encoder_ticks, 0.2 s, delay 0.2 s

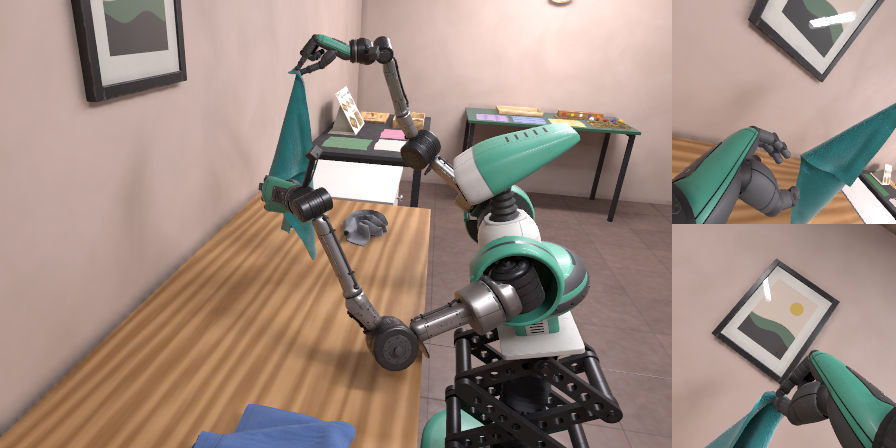R joints 135 15 -41 57 45 -72 20, 664 -104 1410, 73 17 -66, 65 14 75, 0, tips 14 37 125, 17 51 126, 7 45 63, -10 43 56, -22 41 51. L joints 79 26 -7 93 75 -76 59, 630 130 1160, 4 -96 -29, -100 -1 -8, 40, tips 15 -19 124, 24 -74 125, 6 -75 125, -10 -40 67, -21 -39 60. Torso joints 121. Base. Camera 298 1209 1540, 18 -90 -39, -98 -21 3
3589,2222,1576,2700,2555,1225,2278,0,14,37,125,17,51,126,7,45,63,-10,43,56,-22,41,51,2942,2347,1974,3110,2901,1179,2720,40,15,-19,124,24,-74,125,6,-75,125,-10,-40,67,-21,-39,60,121,0,0,2048

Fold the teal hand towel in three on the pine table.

3597,2224,1579,2710,2558,1203,2279,0,17,57,118,20,31,117,7,45,63,-10,43,56,-21,41,52,2880,2335,2001,3152,2916,1195,2785,40,15,-19,124,24,-73,125,6,-75,125,-10,-40,66,-21,-39,60,121,0,0,2048
